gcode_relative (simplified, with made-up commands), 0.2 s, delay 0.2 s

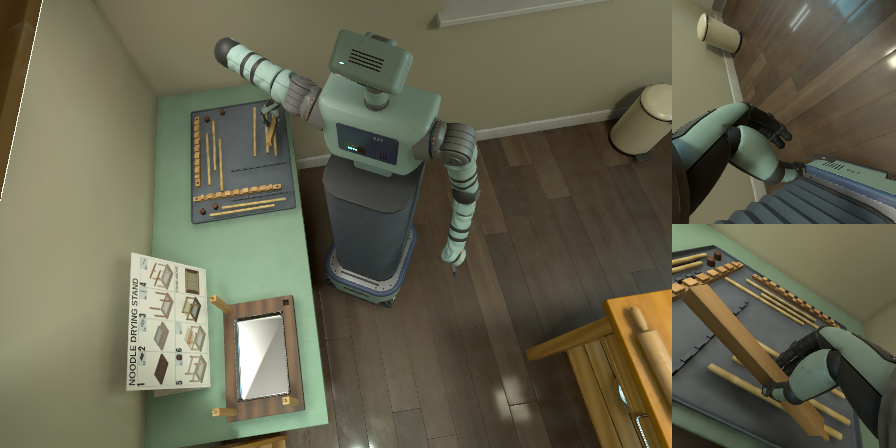R -122 -484 903, 23 15 -96, 41 -91 -5, 16, tips 14 21 105, 18 50 106, 3 49 109. L 38 354 556, 5 -40 -92, 79 -55 28, 30, tips 13 -18 104, 17 -61 105, 3 -60 105. Base. Camera 754 249 2300, -36 -21 -91, -38 92 -6

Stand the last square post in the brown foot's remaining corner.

T1 G91 G1 X43.3 Y11.1 Z13.0 A10.1 B-8.5 C-5.5 S1.0
T2 G91 G1 X0.0 Y0.0 Z0.0 A0.0 B0.0 C0.0 S29.7
